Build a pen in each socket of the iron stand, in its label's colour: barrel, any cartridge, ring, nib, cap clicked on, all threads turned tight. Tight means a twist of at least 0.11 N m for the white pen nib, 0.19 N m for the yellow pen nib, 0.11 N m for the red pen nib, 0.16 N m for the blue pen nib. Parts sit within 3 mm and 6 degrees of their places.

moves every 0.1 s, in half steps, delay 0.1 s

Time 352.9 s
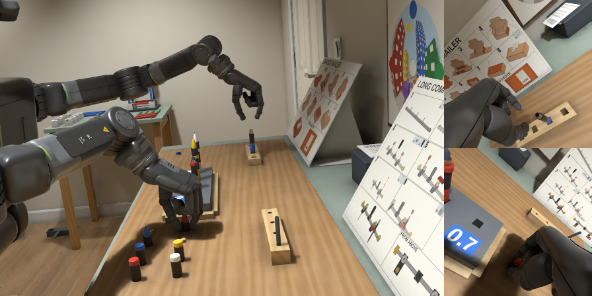C514 R473584452500600500600500500004t515533624i516560625m506544574r490540566l479539560e415536379 L515556572500600500400500500013t515473624i515433625m507457574r490460566l479461559e424528610

R499472502500488500500m500500497r500500497
R499448504500474500500m500500497r500500497l500500498
R500440510500456500500t501506498m500500497r500500497l500500498e486470489
R500446516500440500500t501505499m500500497l500500498e484472487
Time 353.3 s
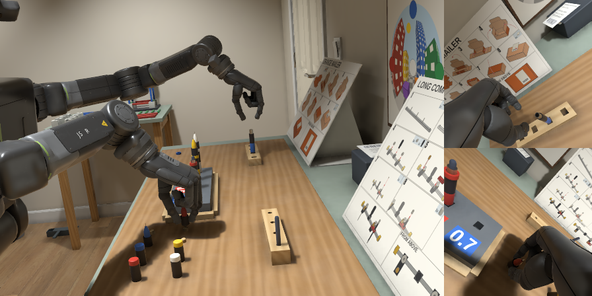C514 R473579452500600500600500509004t515533624i516560625m506544570r490540562l479539556e414534378 L515556572500600500400500500013t515473624i515433625m507457574r490460566l479461559e424528610

R502454527500432500500t500504499i500497499r500501498l500501498
R502460532503430500500r500502499l500501499
R503464538503430500500
R503468541500428500500t501505499i501495499
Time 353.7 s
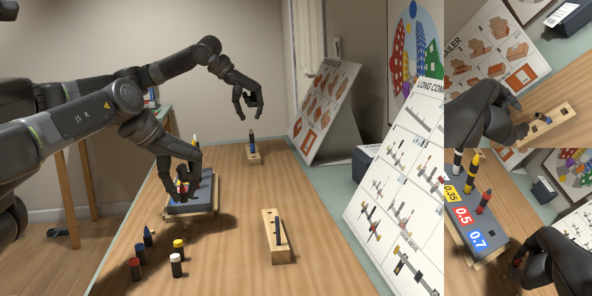C514 R474570457500600500586500551004t515533624i516560625m507544567r490541559l478540554e413530377 L515556572500600500400500500013t515473624i515433625m507457574r490460566l479461559e424528610

R502472545498428499500
R502474548500430500500t501506498i501494498
R502478548500430500500t501507498i501493498m500500499r500500499l500500499
R502480548500428500500m500501498
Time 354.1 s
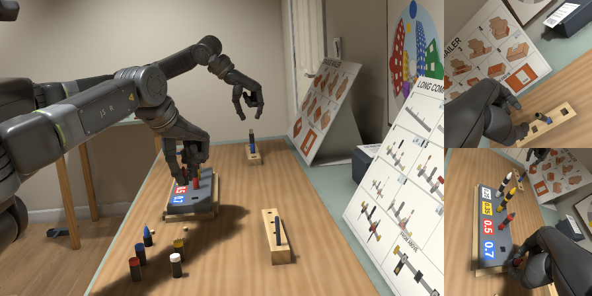C514 R475564466500600500551500586003t515534624i516560625m507544567r490542559l478540554e419530382 L515556572500600500400500500013t515473624i515433625m507457574r490460566l479461559e424528610

R504480547501430498500r500501498l500501499e552500557
R504480547501430498500e554496567
R504480549500430500500e555498578
R502480548500428500500e553496584
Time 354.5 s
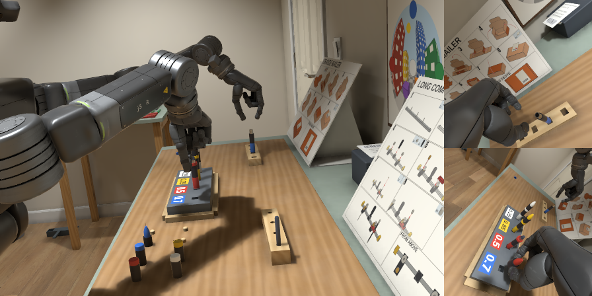C514 R476560476500600500504500600004t515534624i516560625m507545565r490542558l478541553e430530394 L515556572500600500400500500013t515473624i515433625m507457574r490460566l479461559e424528610

R502482548500430500500
R504480547500434500500
R504484547500448500500
R503492541501466498500
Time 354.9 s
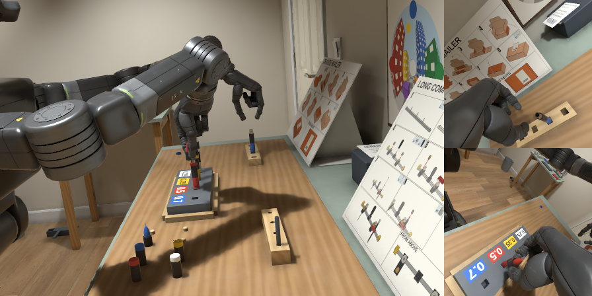C514 R477557486499600500457499590004t515534624i516560625m507545565r490543558l478541553e440529412 L515556572500600500400500500013t515473624i515433625m507457574r490460566l479461559e424528610

R498498524500484497500
R498498506498494499500
hold
hold
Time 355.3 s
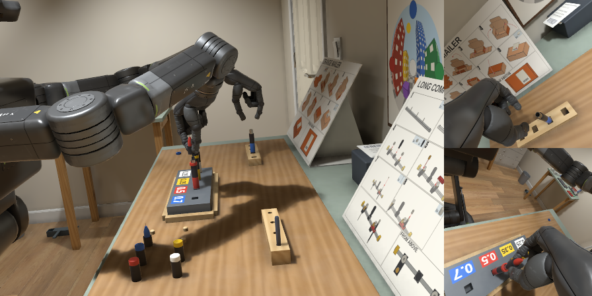C514 R477556492500600500443500582004t515534624i516560625m507545565r490543558l478541553e443528421 L515556572500600500400500500013t515473624i515433625m507457574r490460566l479461559e424528610

hold
hold
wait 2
R498500499
R500502500
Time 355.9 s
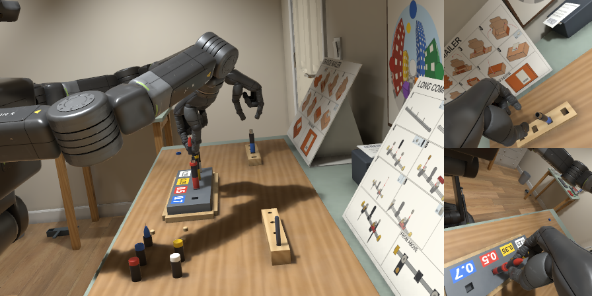C514 R477556492500600500443500582004t515534624i516560625m507545565r490543558l478541553e443528421 L515556572500600500400500500013t515473624i515433625m507457574r490460566l479461559e424528610

R502504501
R499506502
R497510500
R497512497
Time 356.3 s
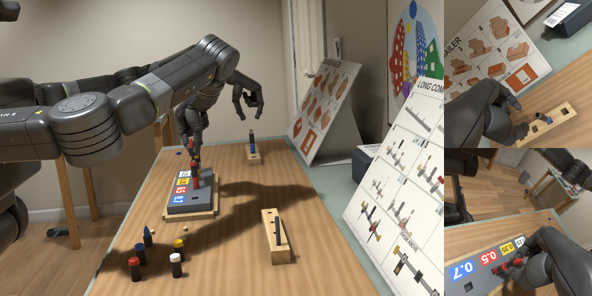C514 R478557492500600500443500582004t515534624i516560625m507545565r490543558l478541553e443528422 L515556572500600500400500500013t515473624i515433625m507457574r490460566l479461559e424528610

R498510496
R497510497
R497510497
hold
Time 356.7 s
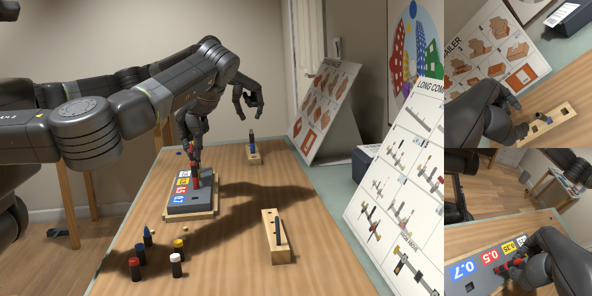C514 R478560492500600500443500582004t515534624i516560625m507545565r490543558l478541553e443530421 L515556572500600500400500500013t515473624i515433625m507457574r490460566l479461559e424528610

Rl501500499
R498500499
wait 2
R498500496500548500500t501509498i501492498m500500499e485500455
R498500496501594498500t501511497i501490497r499500499
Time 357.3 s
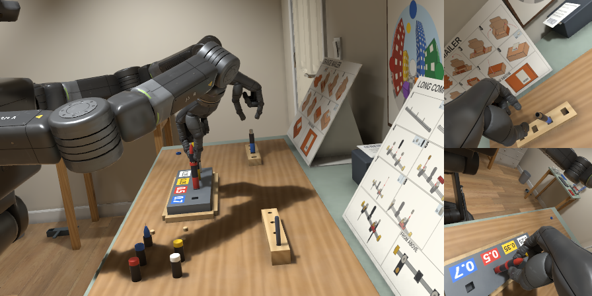C514 R478561492500600500445500583003t515534624i516560625m507545565r490543557l479541552e443530421 L515556572500600500400500500013t515473624i515433625m507457574r490460566l479461559e424528610

R496500492501614498500i501489497m500500498l500500499e461490405
R494500495501612498500t502511497e463478422
R497500497503606500500r500501499e468468441
R497500500503600500500
